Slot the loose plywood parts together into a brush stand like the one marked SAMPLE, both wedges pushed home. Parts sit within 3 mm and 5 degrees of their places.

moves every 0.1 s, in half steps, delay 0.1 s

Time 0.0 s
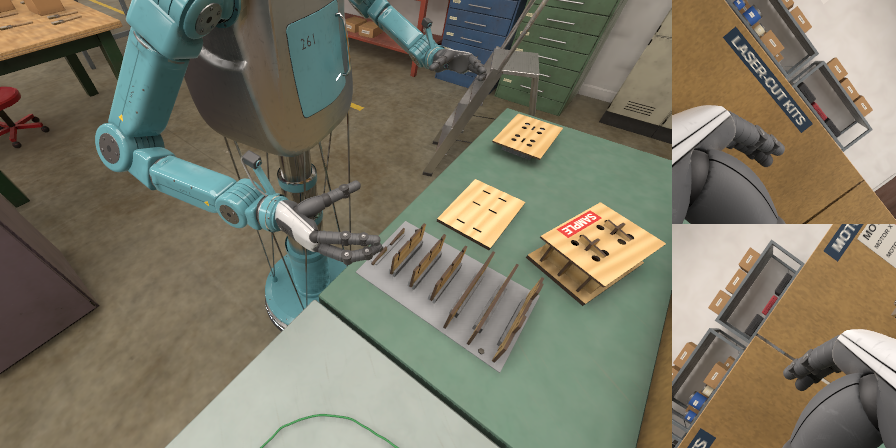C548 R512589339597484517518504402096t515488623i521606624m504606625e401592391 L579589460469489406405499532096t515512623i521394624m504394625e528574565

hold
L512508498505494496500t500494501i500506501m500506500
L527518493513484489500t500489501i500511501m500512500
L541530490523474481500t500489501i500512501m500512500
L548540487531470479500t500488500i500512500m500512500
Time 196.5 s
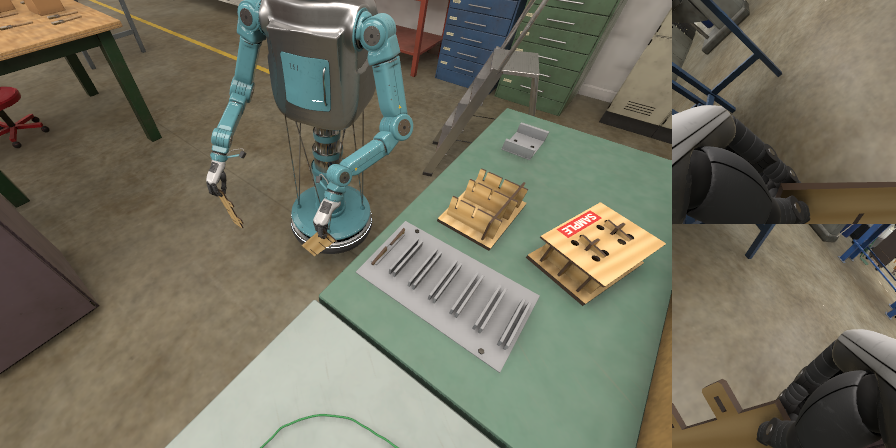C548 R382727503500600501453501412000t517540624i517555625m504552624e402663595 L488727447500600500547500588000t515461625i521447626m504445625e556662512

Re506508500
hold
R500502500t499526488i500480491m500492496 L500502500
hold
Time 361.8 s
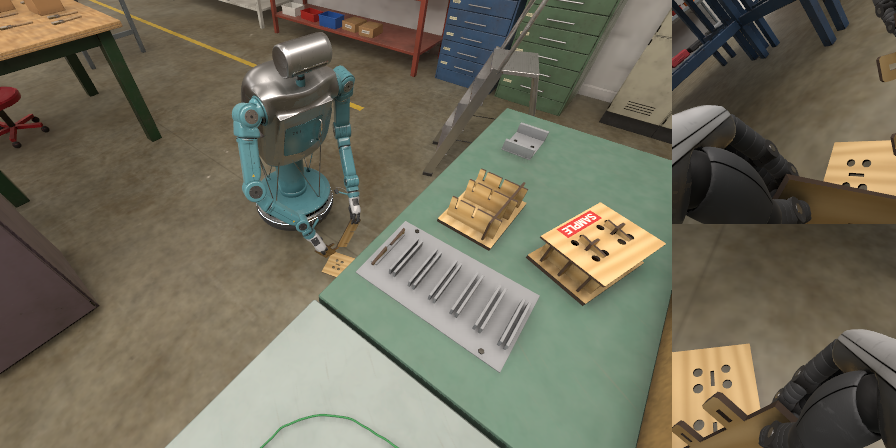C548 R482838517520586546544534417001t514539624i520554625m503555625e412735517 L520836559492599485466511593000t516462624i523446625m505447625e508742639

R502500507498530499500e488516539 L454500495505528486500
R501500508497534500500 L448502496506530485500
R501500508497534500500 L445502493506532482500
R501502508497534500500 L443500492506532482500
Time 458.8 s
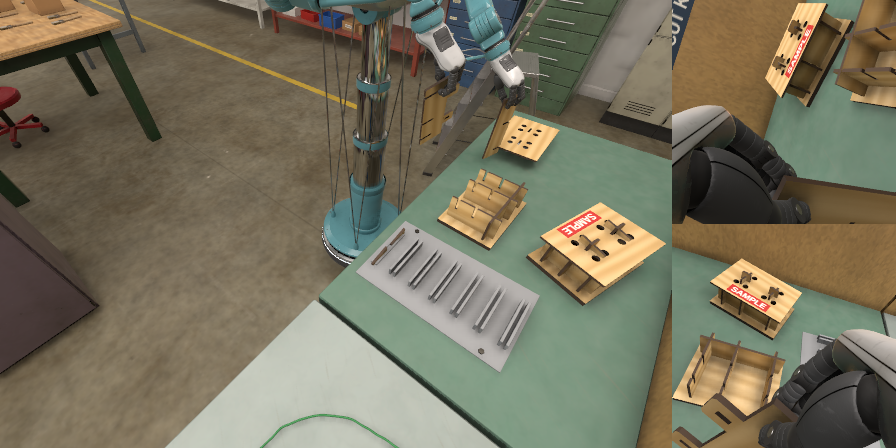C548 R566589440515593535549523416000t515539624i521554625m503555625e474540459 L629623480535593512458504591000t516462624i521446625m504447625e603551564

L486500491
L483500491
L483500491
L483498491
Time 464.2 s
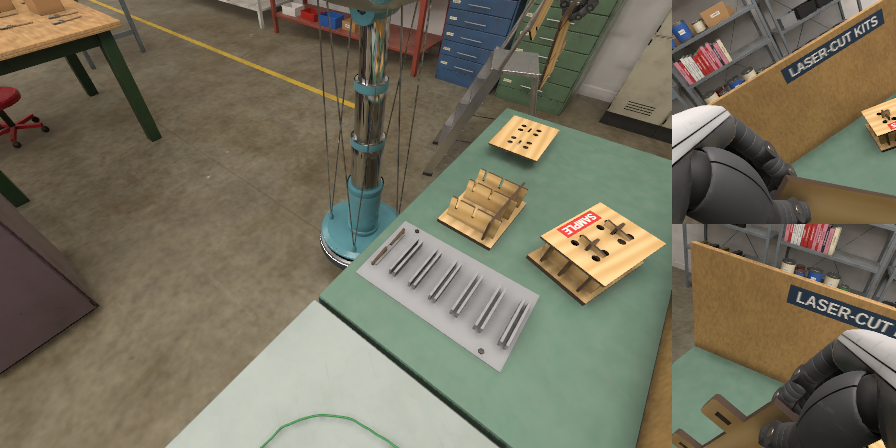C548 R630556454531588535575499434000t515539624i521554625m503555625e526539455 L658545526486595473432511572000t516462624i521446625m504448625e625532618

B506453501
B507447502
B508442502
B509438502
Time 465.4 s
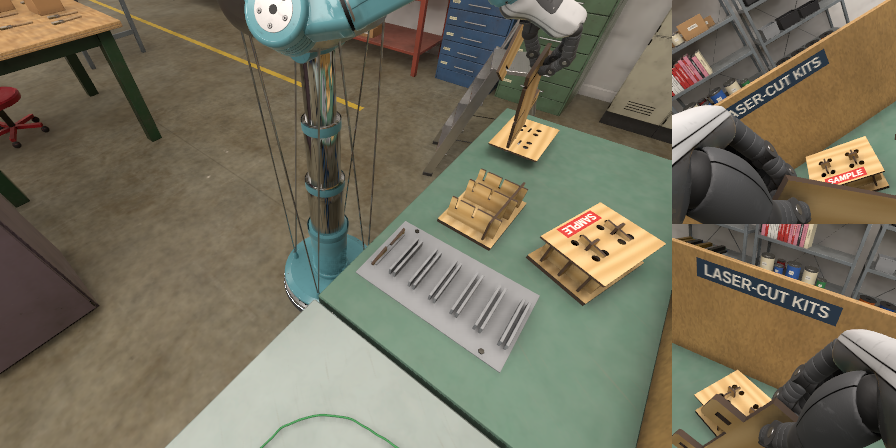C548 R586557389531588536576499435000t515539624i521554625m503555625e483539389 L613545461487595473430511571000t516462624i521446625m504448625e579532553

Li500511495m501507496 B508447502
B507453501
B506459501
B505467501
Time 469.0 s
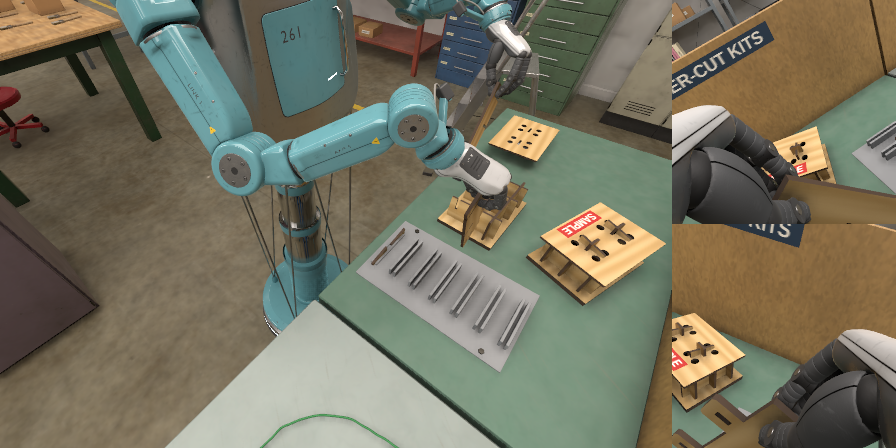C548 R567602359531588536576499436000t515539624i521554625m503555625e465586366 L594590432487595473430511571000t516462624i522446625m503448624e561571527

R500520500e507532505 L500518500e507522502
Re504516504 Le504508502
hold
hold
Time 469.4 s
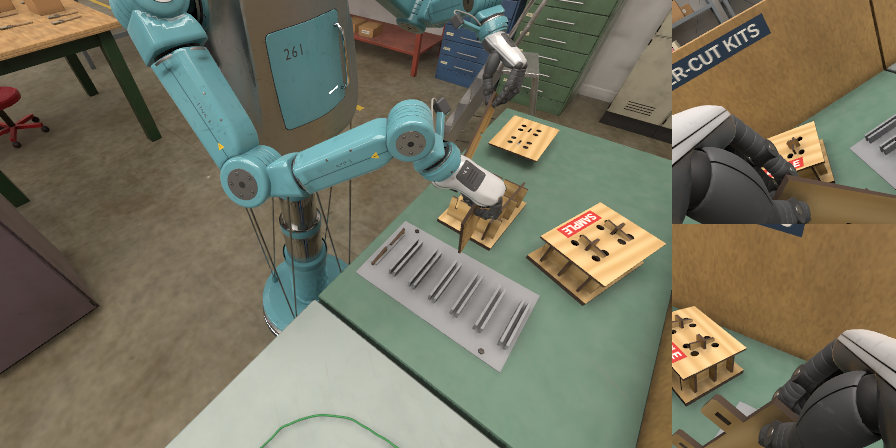C548 R567606359531588536577499436000t515539624i521554625m503555625e466593367 L594595431487595473430511571000t516462624i522446625m503448624e562575528

hold
hold
R494506502499500499500 L500502500
R490510506496500496500e476510494
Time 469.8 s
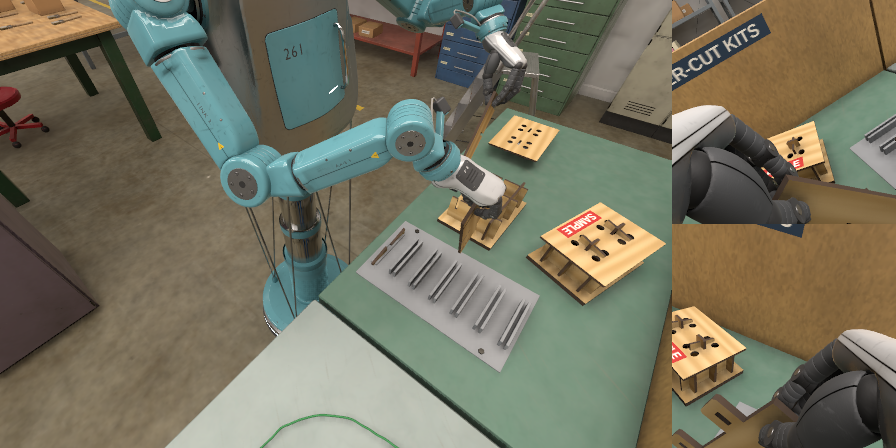C548 R567606359531588536577499436000t515539624i521554625m503555625e466593367 L594595432487595473430511571000t516462624i522446625m503448624e562575528

R481520512492502488500e457516490
R474526515490502485500e442520492
R469532519488502484500e439526506
R469532519488502484500
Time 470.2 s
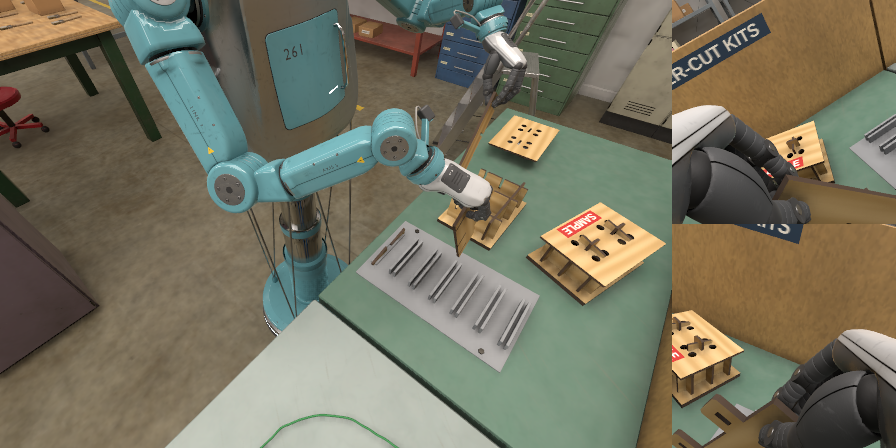C548 R563610361537588531575491435000t515539624i521554625m503555625e458596366 L594595432487595473430511571000t516462624i522446625m503448624e562575528

R470532521488502484500
R473532518488500484500
R479530513492500488500
R487526506
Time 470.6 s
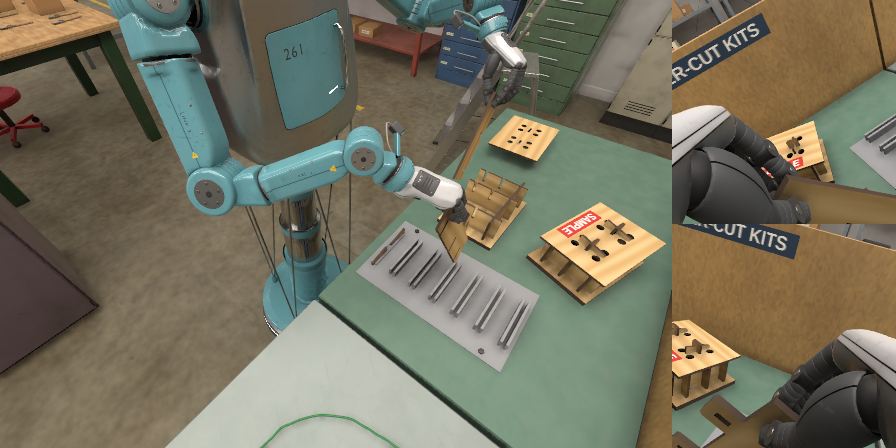C548 R557616365548585522573476436000t515539624i521554625m503555625e446602371 L594595432487595473430511571000t516462624i522446625m503448624e562575528

R496520501499500499500
R500516500 Li498511496m502508496
R500510500
hold
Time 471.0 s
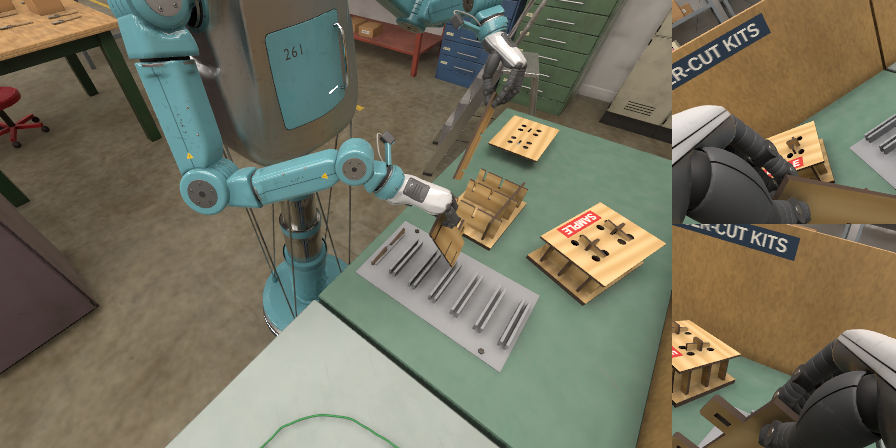C548 R556621366550584521572473436000t515539624i521554625m503555625e443603373 L594595432487595473430511571000t516462624i522446625m503448624e562575528

R500500500
hold
hold
hold
Li499512495
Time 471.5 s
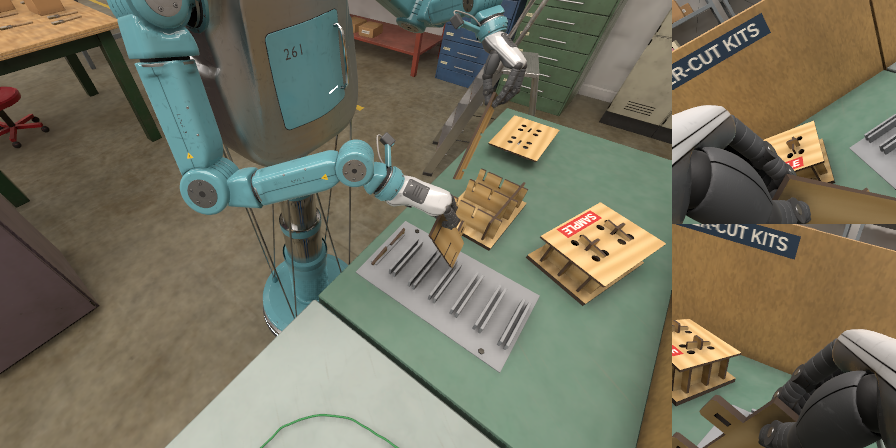C548 R556621366550584521572473436000t515539624i521554625m503555625e443603373 L594595432487595473430511571000t516462624i521446625m505448624e562575528

R501500501
hold
hold
hold
R499500499500502497500
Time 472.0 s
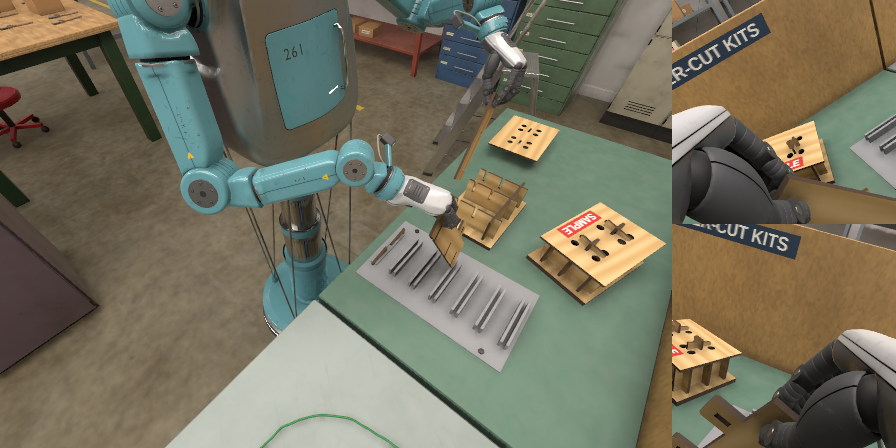C548 R556621366550584521572473436000t515539624i521554625m503555625e443603373 L594595432487595473430511571000t515462624i520446625m505448624e562575528

R497502497499504496500
R497504497499504496500
R499504499499502496500
Rt501521491m501493497
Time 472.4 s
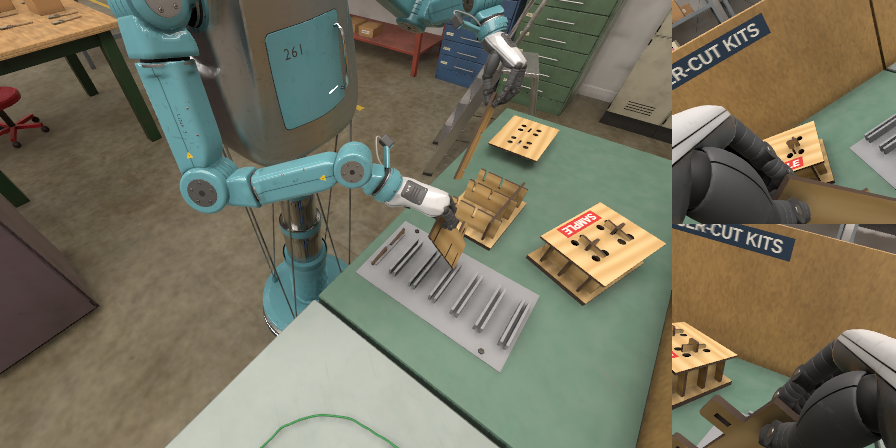C548 R556622365552583519570471435000t515539624i521554625m503555625e442604375 L594595432487595473430511571000t515462624i520446625m505448624e562575528

hold
hold
hold
R500502500
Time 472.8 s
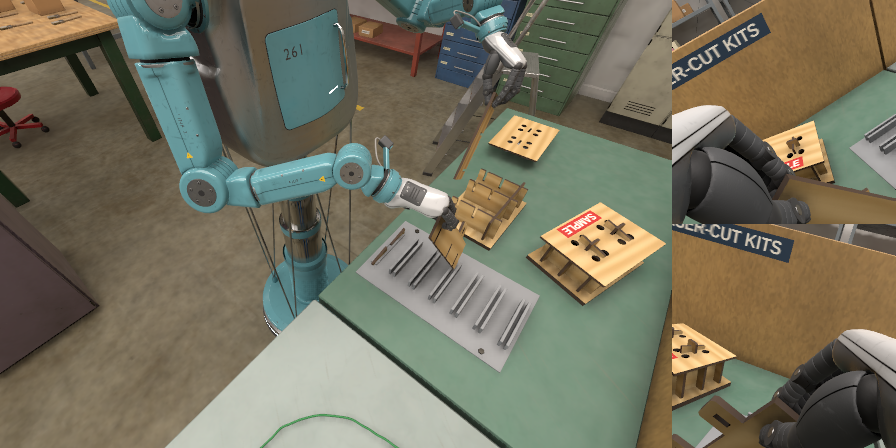C548 R556622365553583519570470435000t515539624i521554625m504555626e441604375 L594595432487595473430511571000t515462624i520446625m505448624e562575528

R499504501
R497504503
R497502503
R497502503
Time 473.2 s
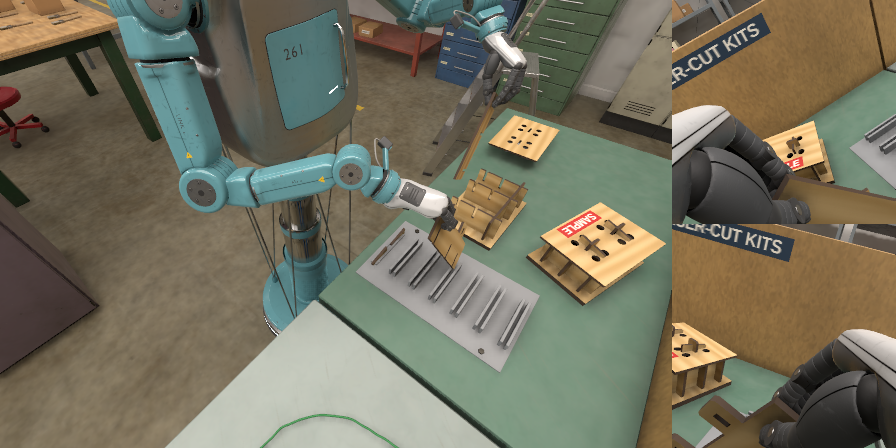C548 R556623366553583519570470435000t515539624i521554625m504555626e441604375 L594595432487595473430511571000t515462624i520446625m505448624e562575528

R496502504
R496502504
R497502503
R497502503
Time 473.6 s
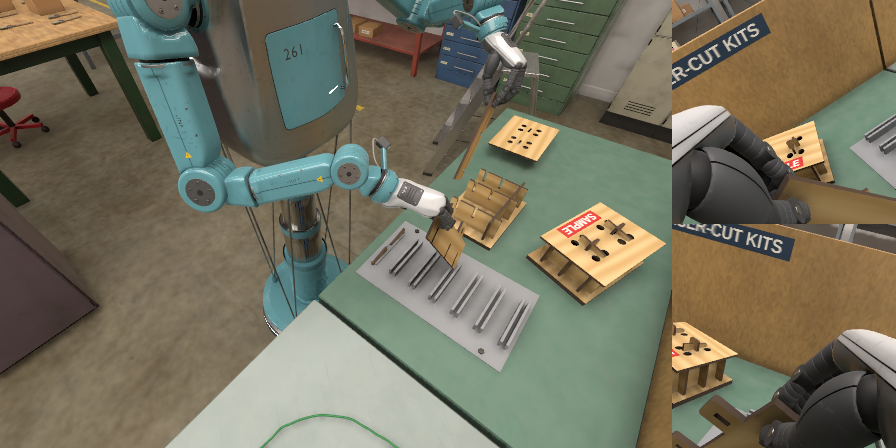C548 R555623366553583519570470435000t515539624i521554625m504555626e440605376 L594595432487595473430511571000t515462624i520446625m505448624e562575528

hold
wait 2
R499500499
R500502494504500502500
R502502490507502502500
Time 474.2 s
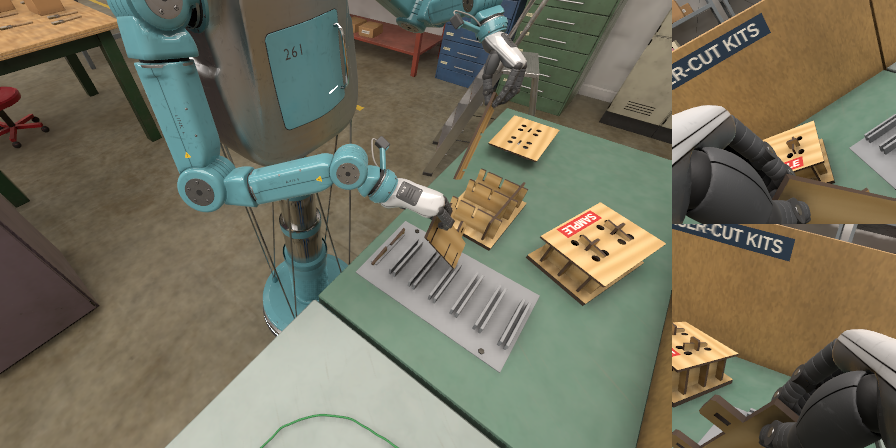C548 R554623366553583519570470435000t515539624i521554625m504555626e440605376 L594595432487595473430511571000t515462624i520446625m505448624e562575528

R504502489507502502500
R508498491505500503500
R509498492505500506500
R509498492505500506500
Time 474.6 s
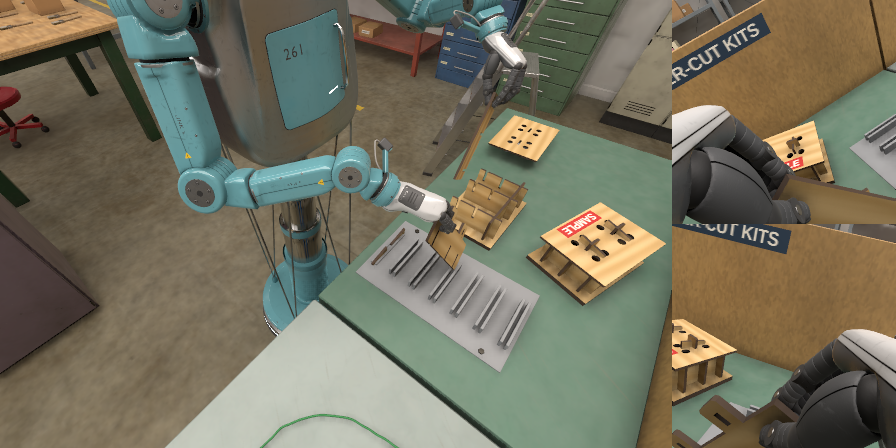C548 R555624365552583522570475433000t515539624i521554625m504555626e441604374 L594595432487595473430511571000t515462624i520446625m505448624e562575528

R509498492505500506500
R509498492505500506500
R509498492505500506500
R509498492504500504500
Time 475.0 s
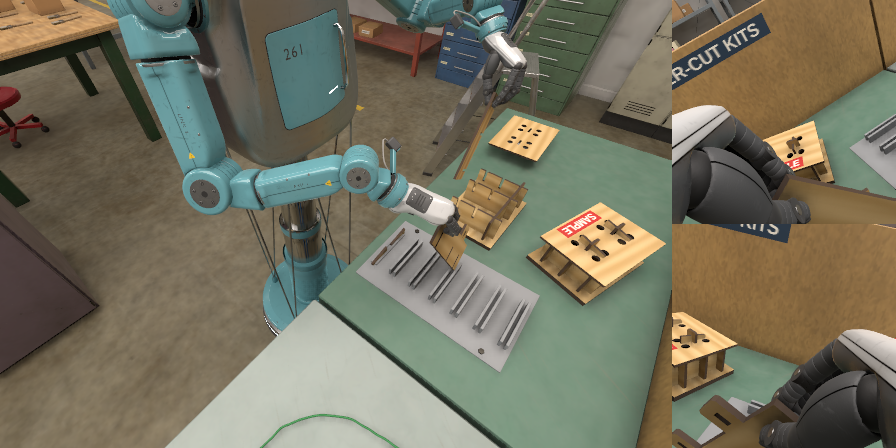C548 R557624363548584526571480432000t515539624i521554625m504555626e445603372 L594595432487595473430511571000t515462624i520446625m505448624e562575528

R509498492505500506500
R509498492505500506500t503521491m501492496
R509498492505500506500
R508500491504500504500
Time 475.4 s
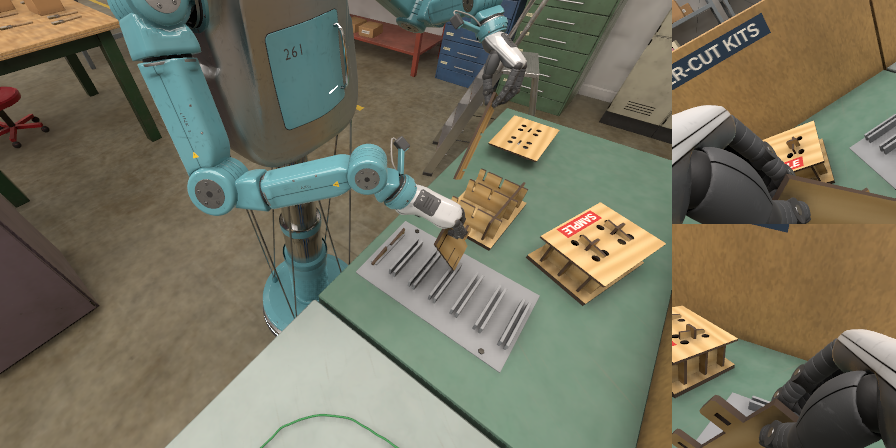C548 R559623361544585529571486432000t515539624i521554625m504555626e448601370 L594595432487595473430511571000t515462624i520446625m505448624e562575528

R509500492504500504500
R509502492505500506500
R509502492505500506500
R509500492504500504500e512488484
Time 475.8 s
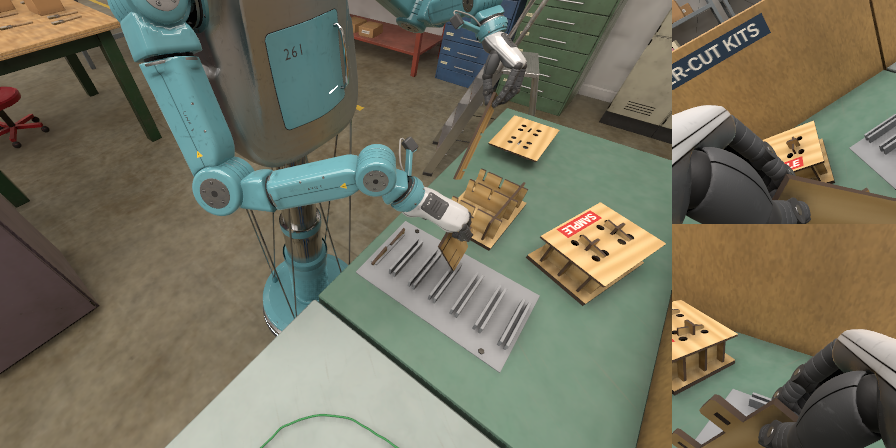C548 R561624360541586532572491431000t515539624i521554625m505555625e452600368 L594595432487595473430511571000t515462624i520446625m505448624e562575528

R509500492504500504500e511486479
R508502491504500504500e510486478
R506506492504500504500e510486481
R507506493503500503500e506488486
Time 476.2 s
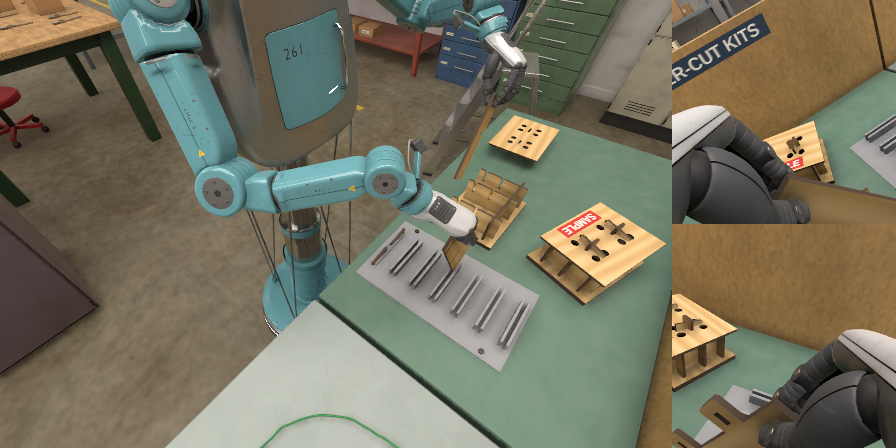C548 R562624358538586534572495431000t515539624i521554625m505555625e454597365 L594595432487595473430511571000t515462624i520446625m505448624e562575528

R506508495504500502500
R504508496
R504508496501500501500
R503506497
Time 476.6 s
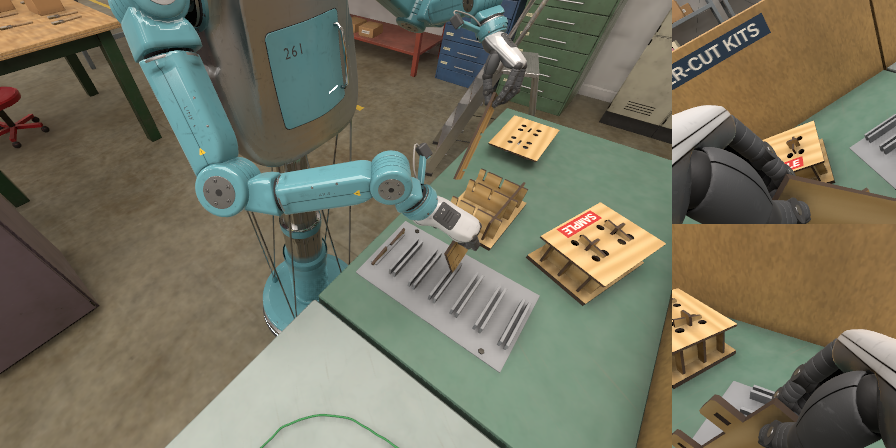C548 R564626357537586536572498431000t515539624i521554625m505555625e456595363 L594595432487595473430511571000t515462624i520446625m505448624e562575528

R501504499501500501500
R500500500
hold
Lt499481493i500513494m500507497
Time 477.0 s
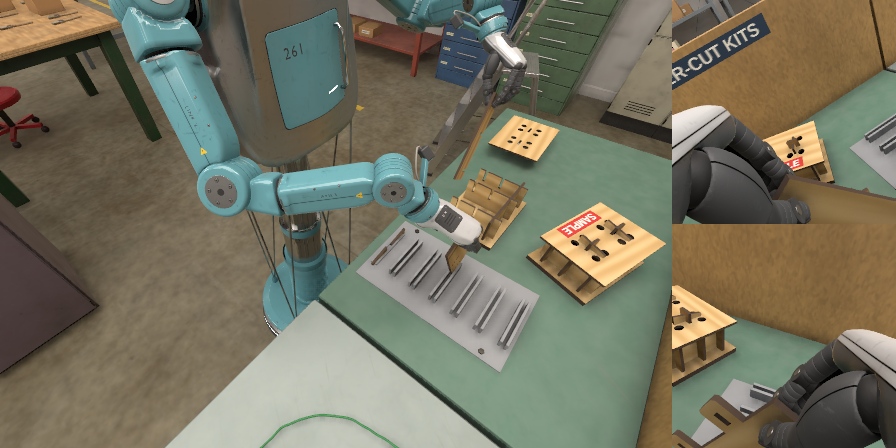C548 R564627357536586537572499431000t515539624i521554625m505555625e456595363 L594595432487595473430511571000t515462624i520446625m505448624e562575528

R499500499501500499500
R495504494504500496500
R489508488507500493500 Li500511495
R487510485510498491500
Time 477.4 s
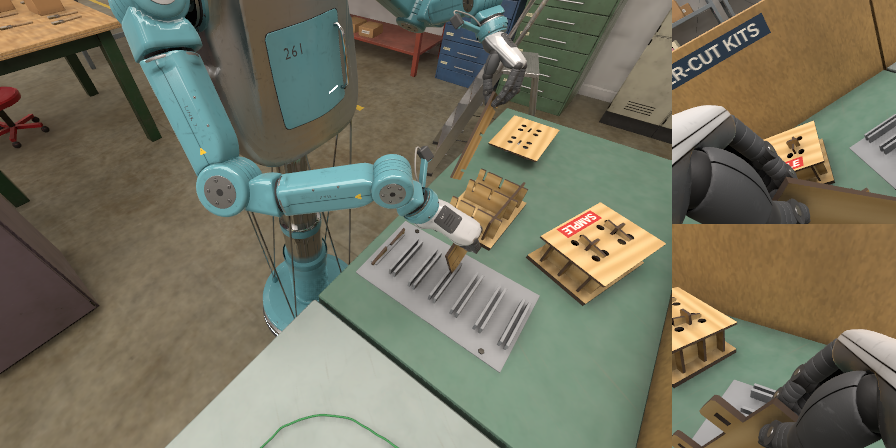C548 R564627356537585538572499431000t515539624i521554625m505555625e456595363 L594595432487595473430511571001t514463624i521447625m505447625e562575528

R484512482513498488500 Lt501480492i499509496m500508496
R483512481513498488500
R483514481513500488500
R484514482515500487500
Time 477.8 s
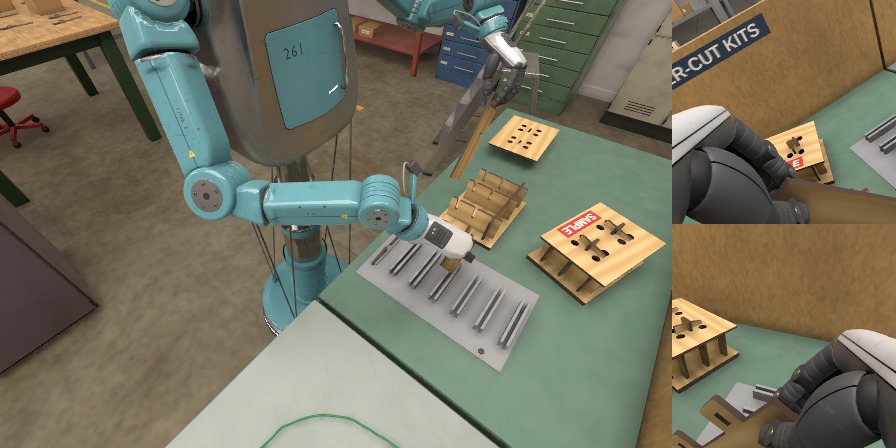C548 R561629353543578545573500432000t515539624i521554625m505555625e450596361 L594595432487595473430511571001t515463624i521447625m504447625e562575528

R484516482515500487500
R485516484513500488500
R485520484513500488500
R484520485513500488500
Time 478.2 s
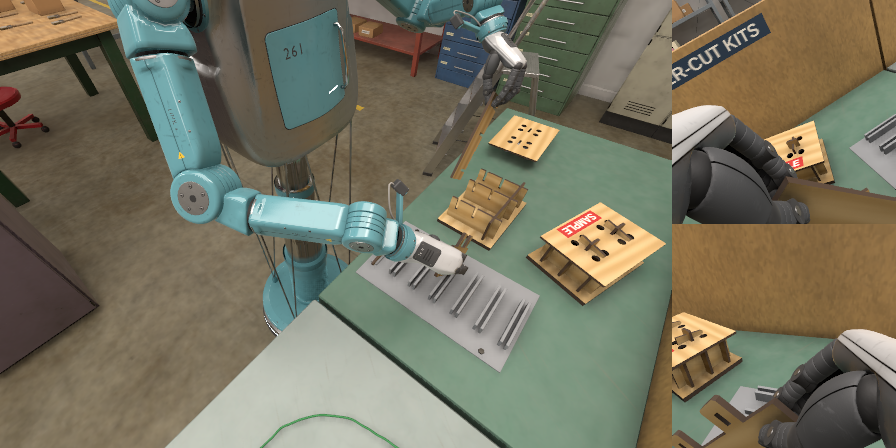C548 R558631350549570552573500432000t515539624i521554625m505555625e446596359 L594595432487595473430511571001t515463624i521447625m504447625e562575528

R484520482512500489500
R485522484507500493500
R487522485
R487524485501500499500
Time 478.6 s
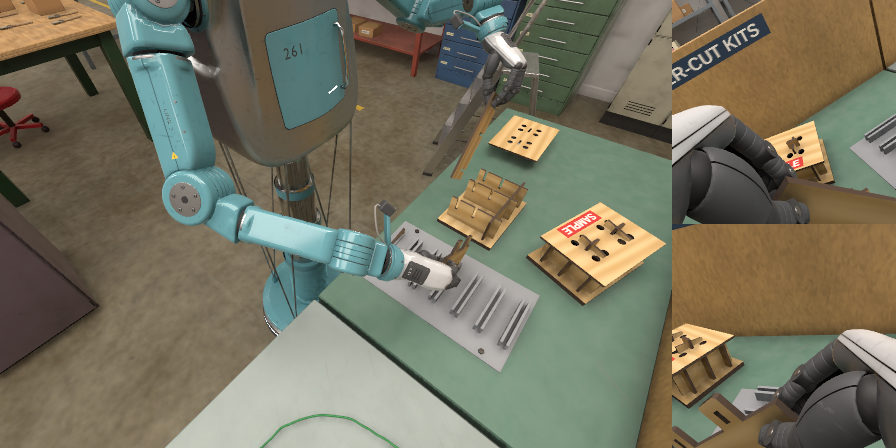C548 R555636346554561558573500432000t515539624i521554625m505555625e444595357 L594595432487595473430511571001t515463624i521447625m504447625e562575528

R487526485
R488526487 Lt502481493i499510496
R489528488
R491528490
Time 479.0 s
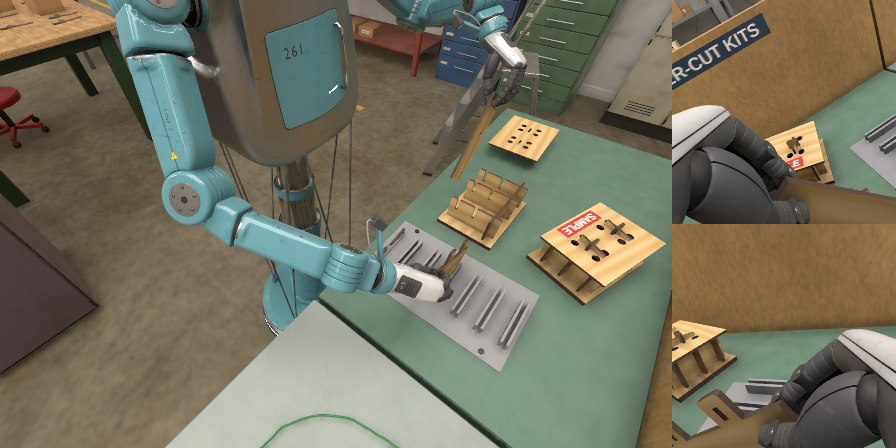C548 R552641343555560559573500432000t515539624i521554625m505555626e443595358 L594595432487595473430511571001t515463624i521447625m504447625e562575528

R493528493
R495530494
R497532497
R500532500
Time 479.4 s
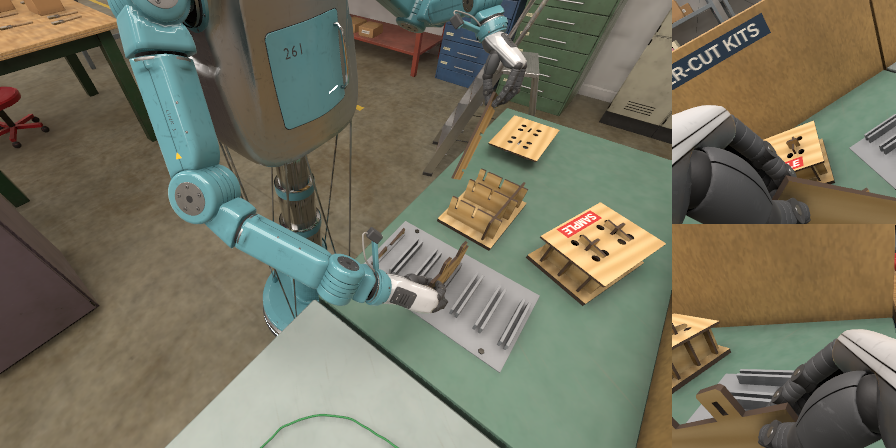C548 R550647341555560559573500432000t515539624i521554625m505555626e445596360 L594595432487595473430511571001t515462624i520446625m504447625e562575528

R503530503
R507530507
R508526509
R507522507
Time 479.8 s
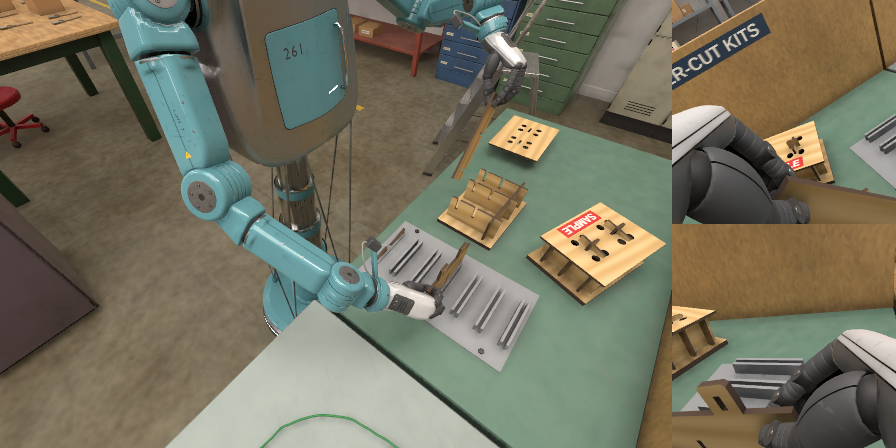C548 R551653342555560559573500432000t515539624i521554625m505555626e450597363 L594595432487595473430511571001t515462624i520446625m504447625e562575528

R504516504499500501500
Rt504521491i499487495
R501502501
hold
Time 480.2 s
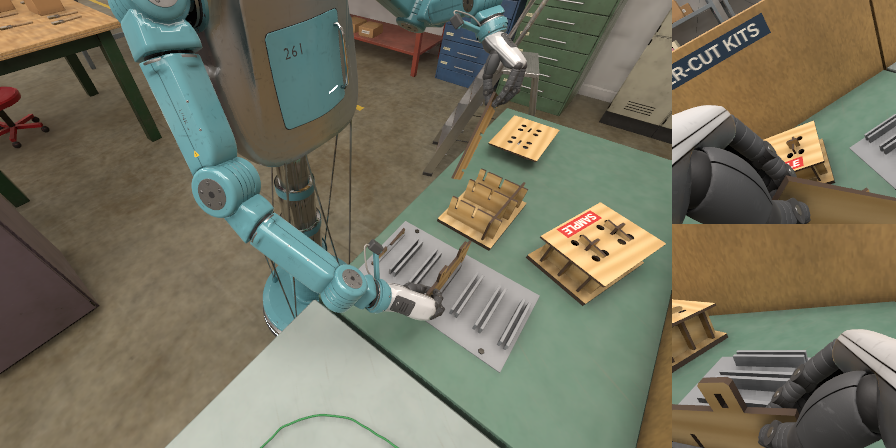C548 R552657343554560558573500432001t515539624i521554625m505555626e453597364 L594595432487595473430511571001t515462624i520446625m504447625e562575528

hold
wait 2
R500504500
R501508501
R503510500501500501500
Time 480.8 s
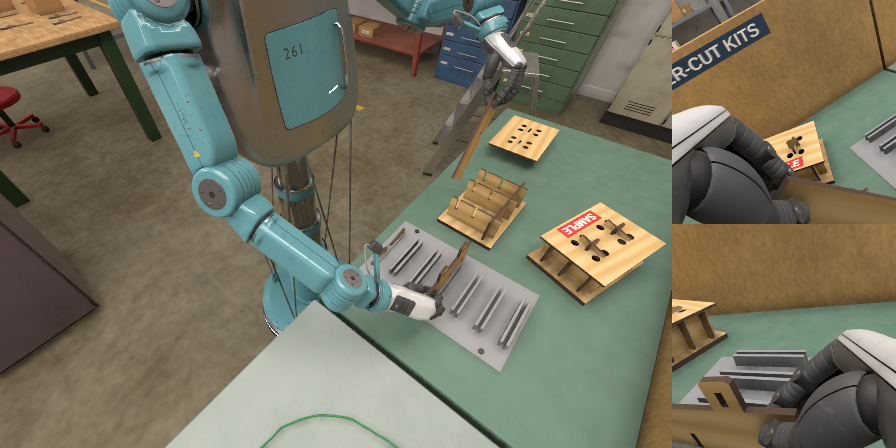C548 R552657343554560558573500432000t515539624i521554625m505555626e454597364 L594595432487595473430511571001t515462624i520446625m504447625e562575528

R503510500
R501512501
R503512503
R501510501
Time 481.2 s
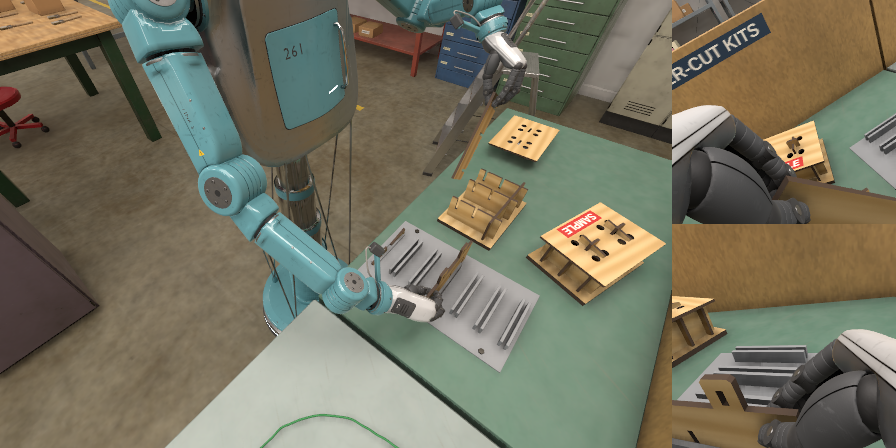C548 R552659343554560559573501432000t516539624i521554625m505555626e456596365 L594595432487595473430511571001t515462624i520446625m504447625e562575528

R501510501500500503500
hold
hold
hold
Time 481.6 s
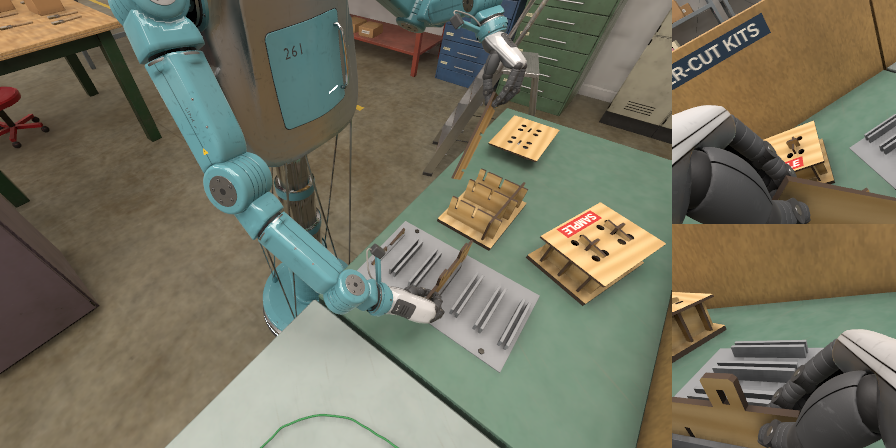C548 R553661343554560559573502432000t516539624i521554625m505555626e459596365 L594595432487595473430511571001t515462624i520446625m504447625e562575528

R500502500500500500500t501511496i500493497m500496498
Rt501500500i500499500m500499500
Rt500499500i500501500m500501500 Lt503481493
Rt500499500i500502500m500502500
